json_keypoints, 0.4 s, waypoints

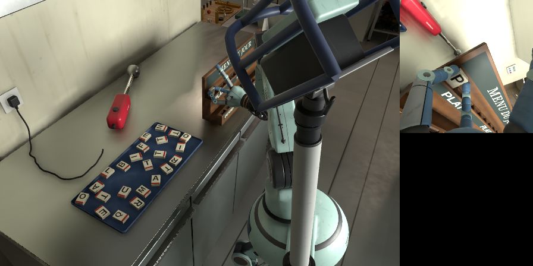R 324 -445 164, 95 -31 1, -27 -82 50, 93, tips 0 -25 146, 98 57 127, -22 12 147. Base. Camera 24 723 971, 22 -72 -66, -96 -29 -1
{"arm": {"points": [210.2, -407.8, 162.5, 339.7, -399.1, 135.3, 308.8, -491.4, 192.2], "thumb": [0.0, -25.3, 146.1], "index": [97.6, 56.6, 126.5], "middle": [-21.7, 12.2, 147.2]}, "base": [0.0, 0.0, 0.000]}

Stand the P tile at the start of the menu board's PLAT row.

{"arm": {"points": [210.3, -407.8, 157.9, 337.7, -405.5, 134.7, 310.9, -485.1, 183.7], "thumb": [0.0, -19.2, 144.1], "index": [97.4, 56.2, 126.0], "middle": [-14.9, 3.6, 143.6]}}
